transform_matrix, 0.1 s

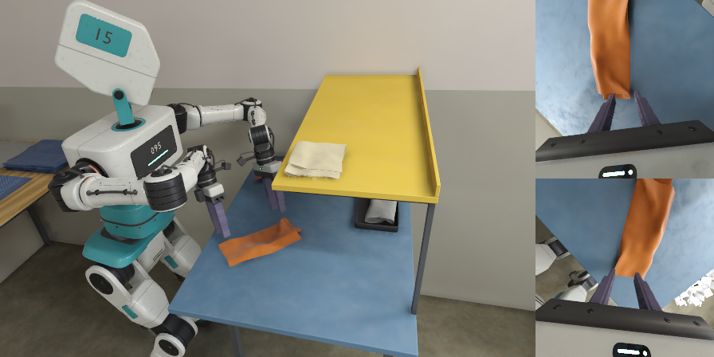R 330 0 67, 25 -17 -95, 79 -53 31, 44. L 458 170 67, 25 -19 -95, -79 53 -32, 44. Base. Camera 887 -815 841, -36 77 -52, 92 37 -9
right matrix: 0.559 0.789 0.254 0.330 0.829 -0.533 -0.169 0.000 0.002 0.306 -0.952 0.067; gripper: 0.044
left matrix: -0.565 -0.786 0.250 0.458 -0.825 0.531 -0.194 0.170 0.020 -0.316 -0.948 0.067; gripper: 0.044
base: 0.000 0.000 0.000

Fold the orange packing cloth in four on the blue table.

right matrix: 0.460 0.858 0.227 0.347 0.888 -0.447 -0.110 -0.006 0.007 0.252 -0.968 0.075
left matrix: -0.475 -0.853 0.218 0.454 -0.879 0.448 -0.163 0.166 0.041 -0.269 -0.962 0.076
